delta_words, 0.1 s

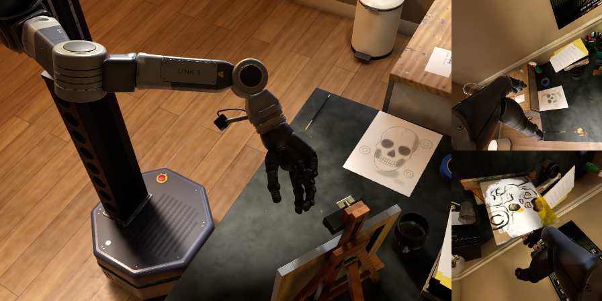R 59 801 524, 0 20 -98, 67 73 16, 56, tips 15 11 125, 24 82 126, 7 82 125, -10 40 65, -22 39 59. L 196 684 1048, 0 100 0, -97 0 24, 96, tips 15 12 123, 21 -106 124, 4 -106 125, -13 -107 122, -28 -104 102. Camera 2067, -6 78 63, 100 7 0

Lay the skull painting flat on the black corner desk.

R left 10 down 16 near 6 tipaway 8 cw 13 tipright 14 close 1t500500500i500500500m500500500r500500500l500500500 L right 0
